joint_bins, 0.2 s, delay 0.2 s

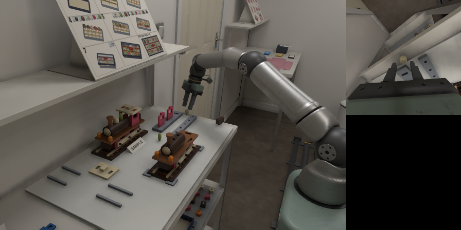R joints 27 60 -14 49 28 75 78, 658 -325 52, 13 22 -97, -87 50 0, 37. Torso joints 454. Base. Camera 165 837 591, 40 -81 -43, -89 -46 4

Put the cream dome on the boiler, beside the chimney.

128 129 128 131 128 124 127 86 128 128 128 128
